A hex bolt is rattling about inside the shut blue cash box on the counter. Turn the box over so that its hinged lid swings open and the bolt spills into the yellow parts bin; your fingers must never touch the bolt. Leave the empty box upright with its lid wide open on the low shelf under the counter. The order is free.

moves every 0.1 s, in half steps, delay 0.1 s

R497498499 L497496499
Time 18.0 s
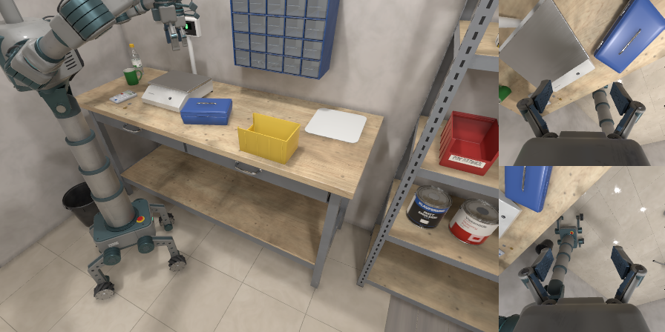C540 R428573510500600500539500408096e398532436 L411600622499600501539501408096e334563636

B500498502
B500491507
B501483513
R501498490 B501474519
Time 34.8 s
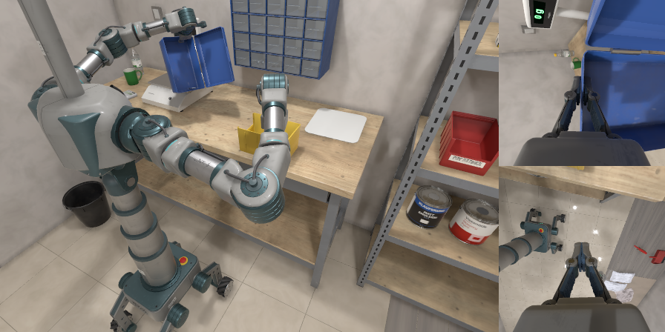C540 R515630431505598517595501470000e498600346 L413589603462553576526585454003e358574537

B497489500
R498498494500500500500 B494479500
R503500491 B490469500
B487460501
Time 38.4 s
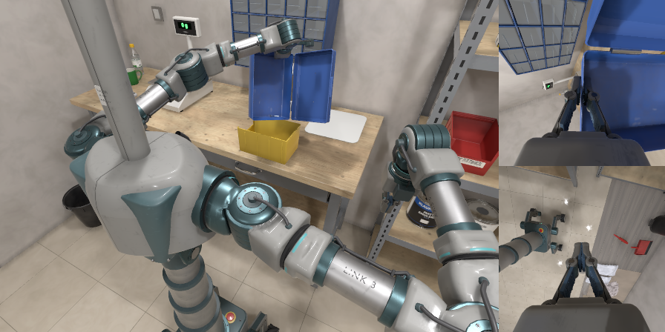C540 R578630362505598517596501471000e562600278 L526585517498551586497586449003e449574451

L488500500522508507500
L491500497523506509500
L495496492521506510500
L497488485519506511500
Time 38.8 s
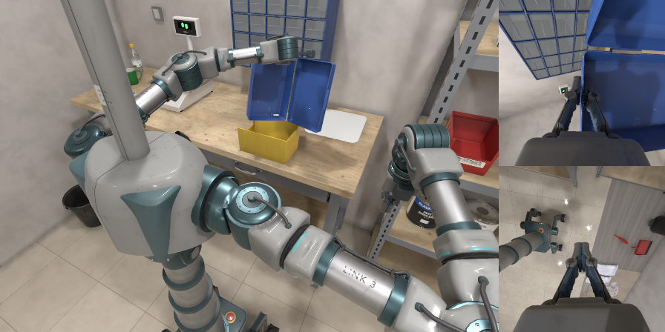C540 R578630363505598517596500471000e562600278 L526587517501532595487594468003e445576455

L500484478520506508500
L503484472519506507500e507496493
L504482466519506507500e512492490
L506480462519506507500e514494488
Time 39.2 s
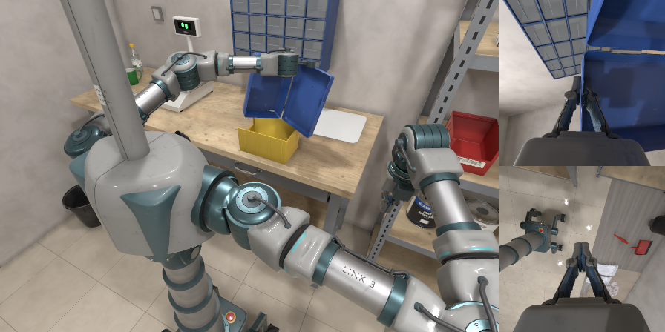C540 R578630363505598517596501471000e562600278 L528586513504516599479597486003e444574455

L509476456517504508500e513494484
L510472453517504508500e518492481
L510474453518506505500e515490483
L508480454518506505500e518494484
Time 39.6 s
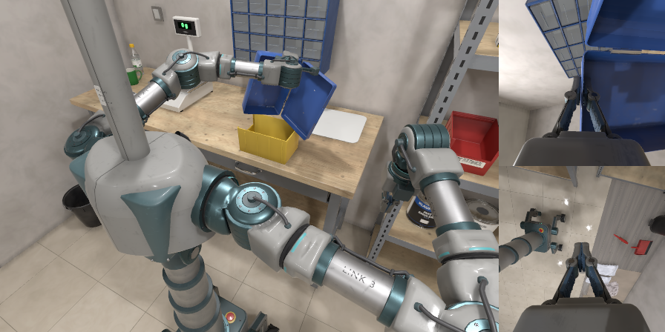C540 R578630363505598517596501471000e562600278 L531582504508501600472596501003e446572453

L508480457519504507500e520496482
L506484458517504508500e520496482
L506480455519506507500
L505480453522506507500
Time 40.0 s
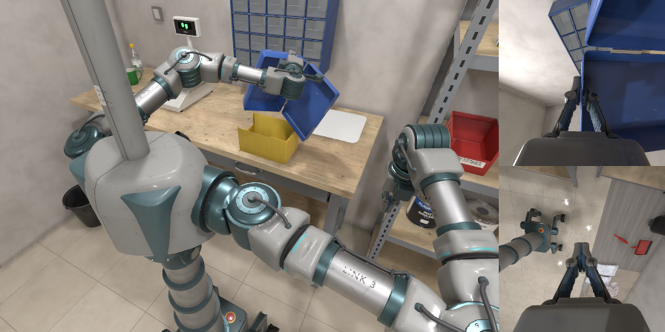C540 R578630363505598517596501471000e562600278 L534580495512488599468594515002e448570450

L505474453524506508500
L505474453522504507500
L502480470515502505500
hold
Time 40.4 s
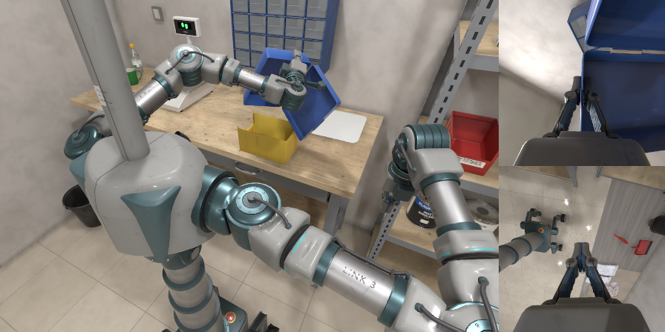C540 R578630363505598517596501471000e562600278 L536576485517474595464588530002e450568447

hold
hold
L494492499
hold
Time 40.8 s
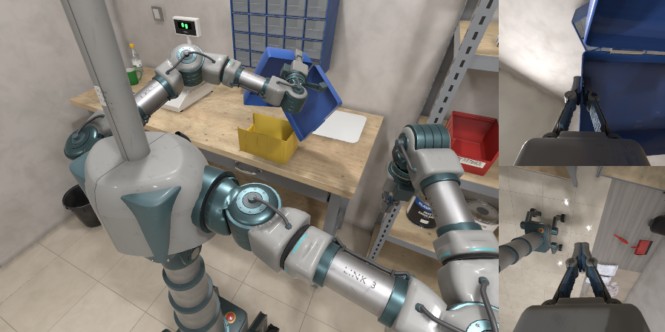C540 R578630363505598517596500471000e562600278 L536576485517474595465588531002e450568447

hold
L454482503492502498500
L411476510481504496500e426462544
L388476518478504495500e408462549
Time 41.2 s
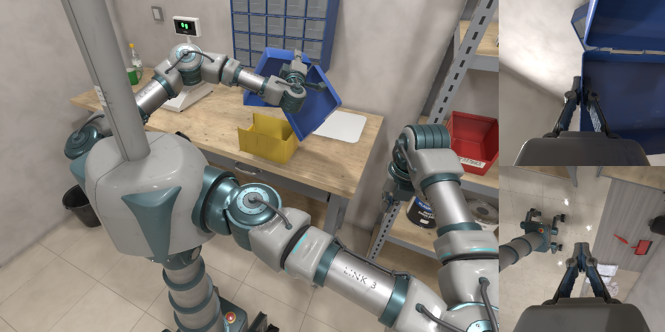C540 R579630362504598517596501471000e562600278 L531575485518479596467591526003e441564452

L385484518477502494500e408478546
L387490517473502491500e406486542
L391494516473504491500e403492537
L393496515473504491500e399502532
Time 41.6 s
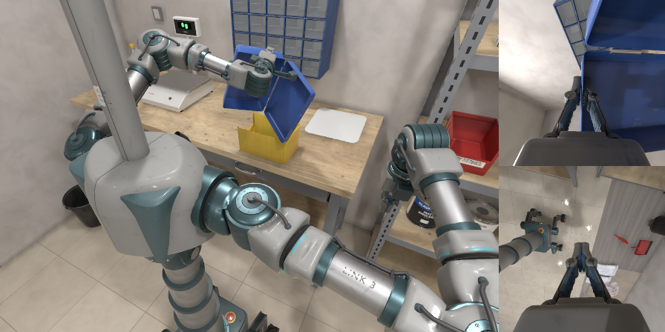C540 R577630363505598517596500471000e562600278 L507574489521499598472596507002e417560463

L393496512474502493500e395506526
L392496514477502494500e392508518
L392496514478502493500e389512513
L390500515481502493500e389518506
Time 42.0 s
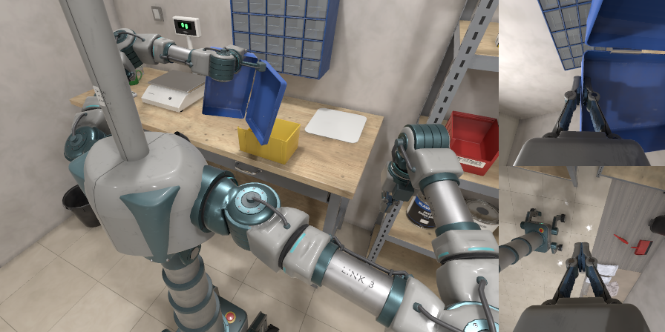C540 R578630363505598517596501471000e562600278 L485575493524517596477597489003e392562467

L390502515483502497500e389526499
L393506515484500498500e391528490
R496496498 L394510517485500495500e391536483
L394514517488500496500e391542476
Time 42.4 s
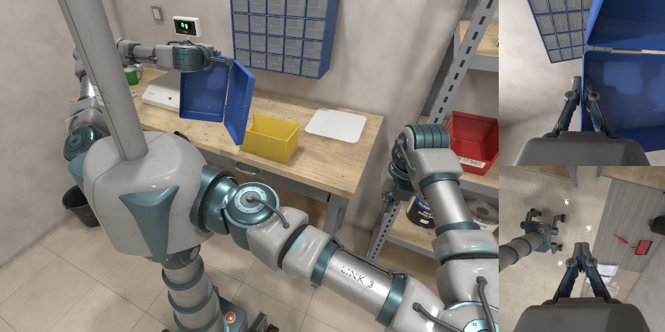C540 R578630363505598517596501471000e562600278 L462578497527528592480595478003e366569465

L396518516487500499500e393544467
L396520516486500497500e399550459
L397524515486498497500e403556454
L399530514489498498500e409558445
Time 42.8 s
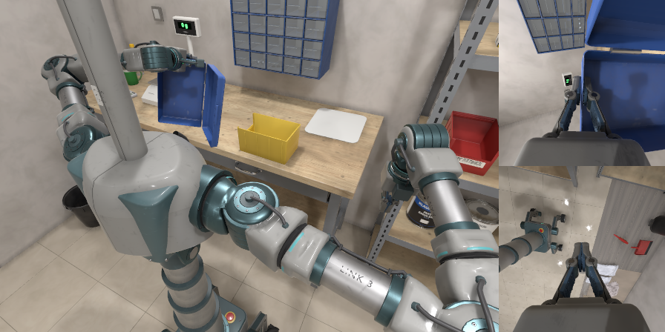C540 R578630363505598517596501471000e562600278 L439583501529535589481594470003e342581456

L403534513489498498500e416562440
L407540511487498499500e425562437
L412550508487498499500
L427566502487498499500
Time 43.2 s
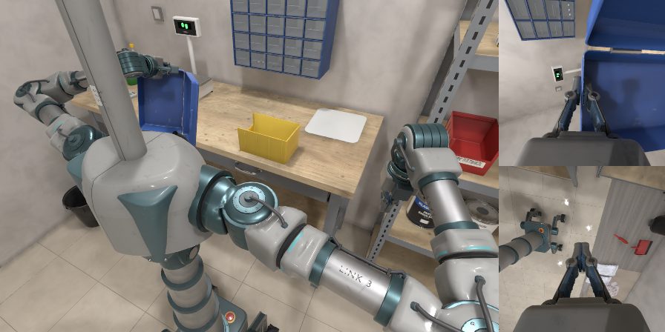C540 R577630363505598517596500471000e562600278 L418593504530540587482592464003e324595440

L445578496487498499500
L462588494488498500500
L476594492488498500500e480528463
L483596492e487522473
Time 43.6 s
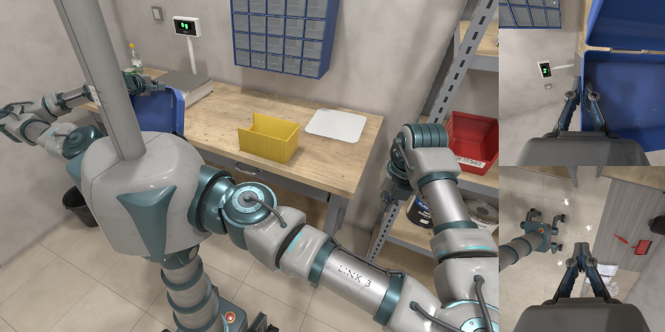C540 R577630363505598517596500471000e562600278 L407613505530543585483590461003e317604428

L488596493e496514483
L494598494
L498598494
L501600494491500501500
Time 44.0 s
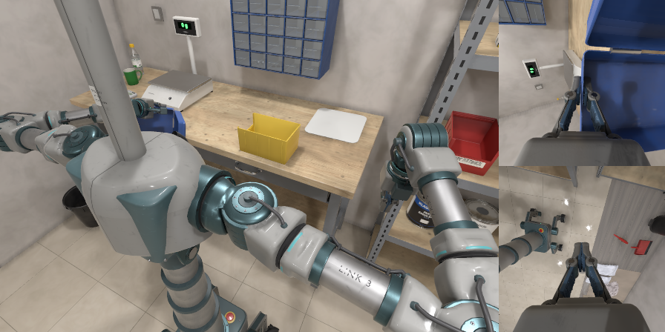C540 R577630363505598517596500471000e562600278 L404636504530543585484590460003e316606425

L502600496
L502598496
L502598496
L502600496
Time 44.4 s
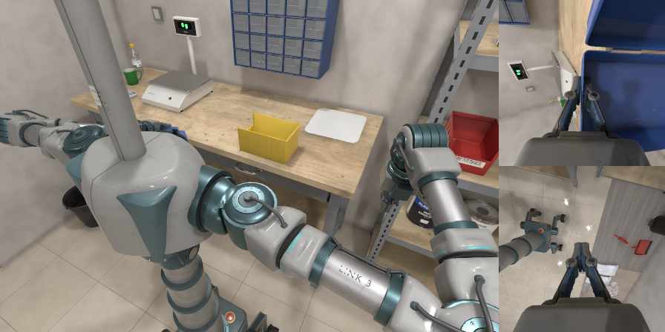C540 R577630363505598517596500471000e562600278 L404659504530544585484590460003e320604433

L501594494
L501556494e529508536
Le510508512
L499492496493498500500
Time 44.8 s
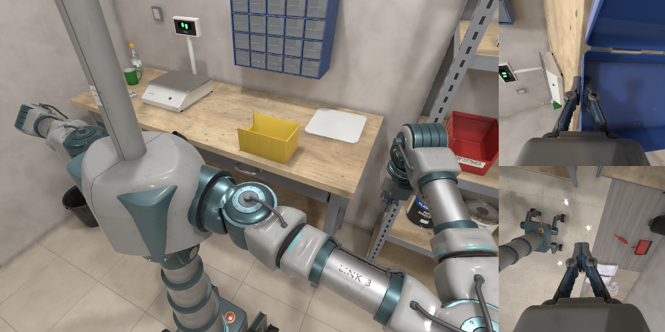C540 R577630363505599517596500471000e562600278 L404676504530545584483589459003e325605441

hold
hold
hold
hold
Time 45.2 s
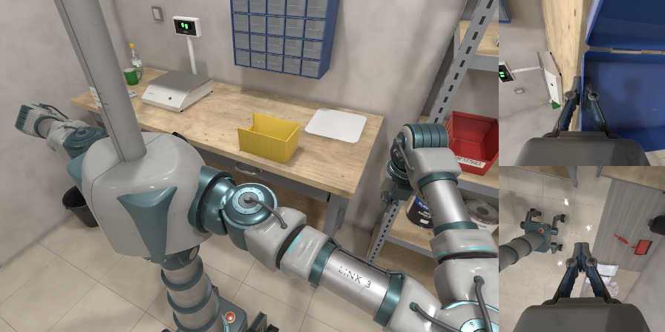C540 R577630363505598517596500471000e562600278 L404676504529545584484589458003e325605441

L499492496e499508498
Le499504496
Le498506497
Le498504497
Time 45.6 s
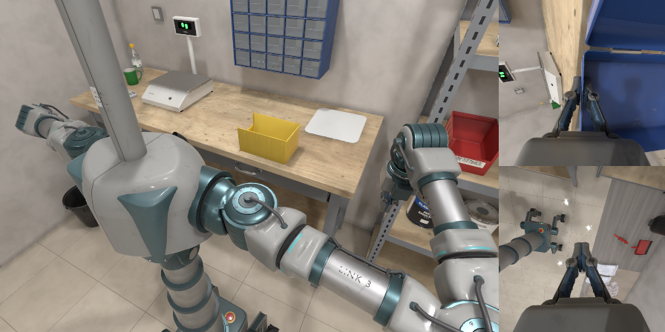C540 R577630363505598517596500471000e562601278 L404676504529545584483589458003e325605441

L499492496497500499500e502502499
L499492496e502502499
Le501504497
Le499502498
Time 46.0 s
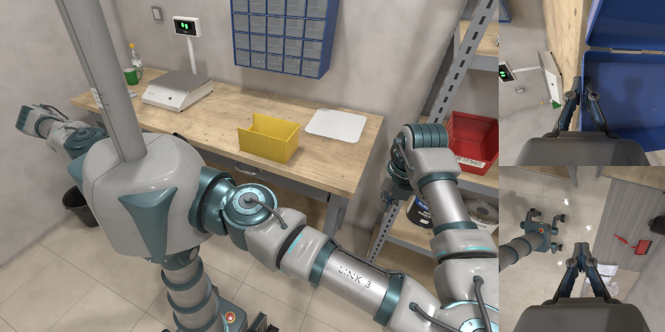C540 R577630363505598517596500471000e562601278 L404676504529545585484589458003e325605441

Le501504497
Le501504497
Le501504497
Le501504497
Le501504497
Le501504497
Le501504497
Le501504497
Le501504497
Le501504497
Le501504497
Le501504497
Le501504497
Le501504497
Le501504497
Le475572447
Le471586438
Le471590433
Le471590433
Le471590433
Le471590433
Le471590433
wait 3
R499502496 L499496496
R499508496e500502500 L499502496e499512498
R499514496e500506500 L499510496e498522497
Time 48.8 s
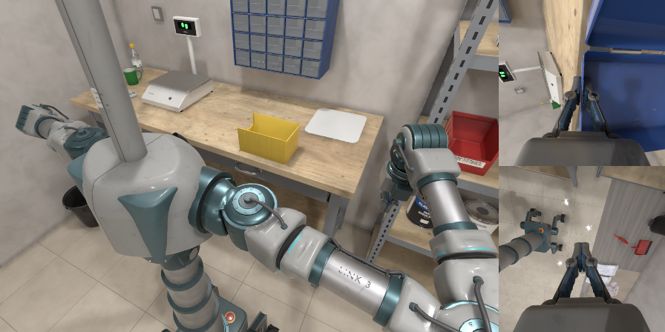C540 R577631363505598517596500471000e562601278 L404677504529545584484589458003e325606441

R501520497e500512500 L499516496e498528497
R501526497e500518500 L499520496e498532497
R499532496e500526500 L501528494e498538497
R499538496e500532500 L501532494e498544497
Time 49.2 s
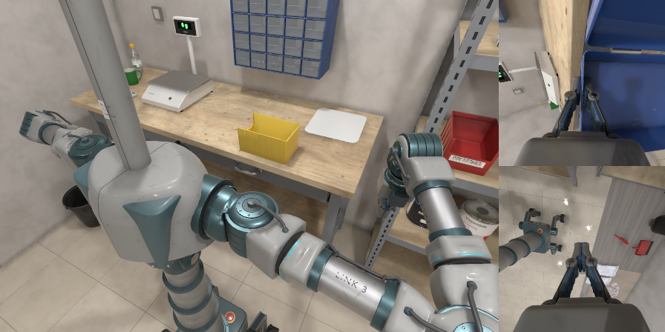C540 R577637363505598517596500471000e562605278 L404683504529545584484589458003e325613441

R501544497e498536501 L498538494496500501500e498548497
R502550496e497536499 L499544496e500550500
R502554496e496534498 L499550496e502552503
R501552497500500500500e497534499 L499550496496502501500e501550502
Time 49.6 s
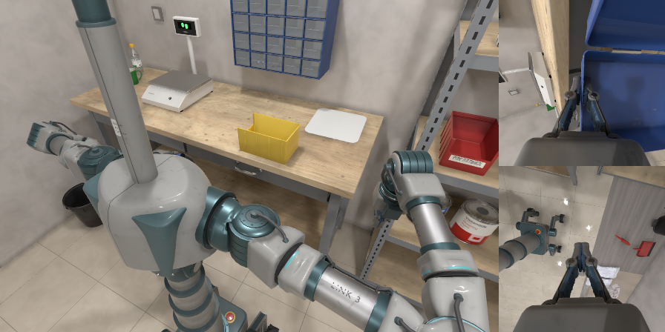C540 R577649363505599516596500471000e561613277 L404695504529545585484589458003e325624442

R499548496e498536501 L498544494e499548498
R499542496e498536501 L498536494e498544497
R499542496e498534501 L498536494e500544500
R499544496e498534501 L499538496496500501500e501544502
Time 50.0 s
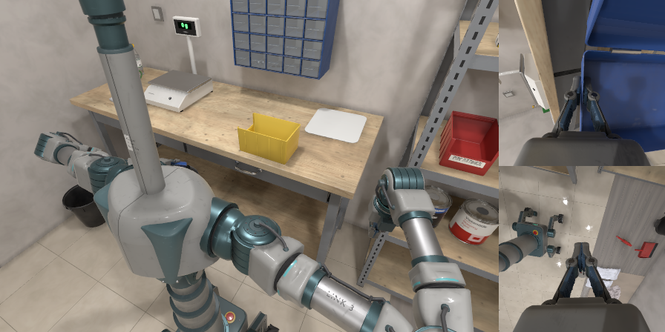C540 R577659363505599516596500471000e560621277 L404705504529545584483589458003e325634442

R501544497e499534503 L499540496e501544502
R501540497e499534503 L499534496e500542500
R501540497e499532503 L499534496e500540500
R499538496e499532503 L499534496496500501500e501540502
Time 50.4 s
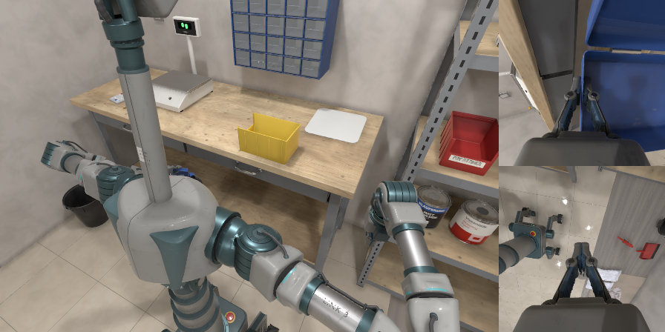C540 R577669363505599516596500471000e559628276 L404715504529545584482589458003e325643442

R499538496e498532504 L499534496e501538502
R501538497498500501500e498528504 L499532496e500536500
R501538497e499528506 L498532494e501536502
R501534497e498530504 L498530494e501534502
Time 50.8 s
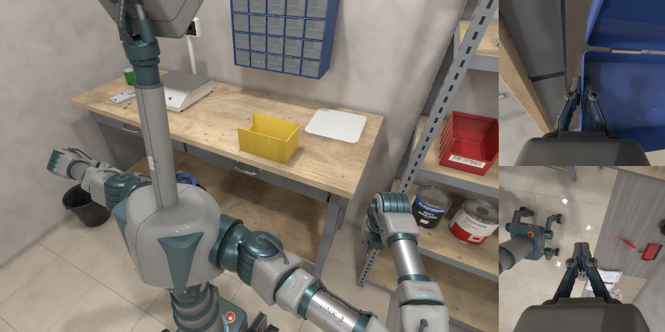C540 R577678363504599515596500471000e558634277 L404724504529546584482589458003e326652443

R501534497e497528502 L499528496e501532502
R499536496e494526502 L499530496e502532503
R499536496e494528502 L498532497496500501500e502534503
R501540497e495534503 L497536495e503536505
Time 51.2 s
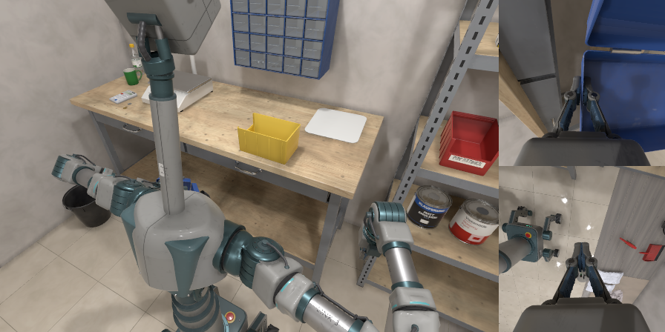C540 R577686363504599515596500471000e556640277 L404732504529546584482589458003e326659444

R501540497e498542504 L499534496e502536503
R501540497e501550504 L499536496e503538505
R502542496e502556503 L499534498e504536507
R502540496e503558505 L498534494e504534507
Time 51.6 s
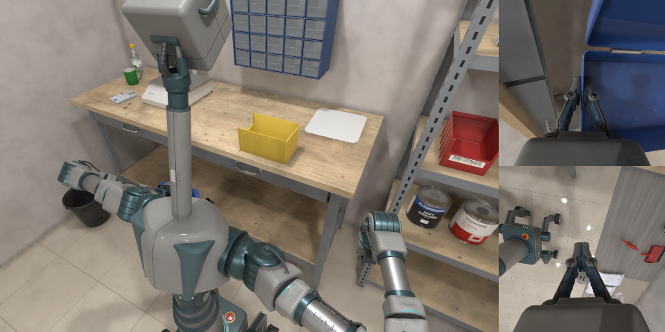C540 R577695363504599515596500471000e555651277 L404742504529546584482589458003e327667445

R499538496e504562507 L498534494e503534505
R499536496e504562507 L499532496e503532505
R501538497e505562508 L499530496e504530507
R501542497e507568510 L498536494e505532508
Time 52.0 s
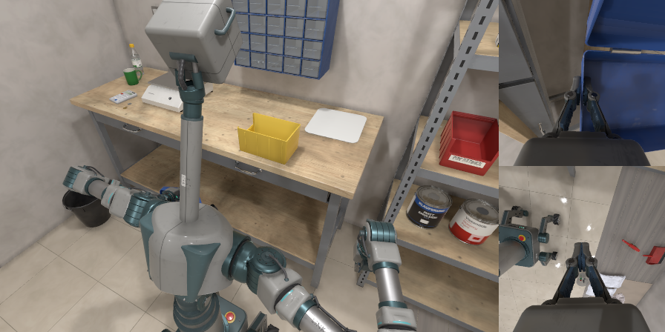C540 R577704363504599516596500471000e555664278 L404751504529546584482589458003e327675447

R501540497e507570510 L499536496e505534508
R501538497e507570510 L499532498e505532508
R499540496e507568510 L498532497e505530508
R499534496e507558510 L499526496e505526508
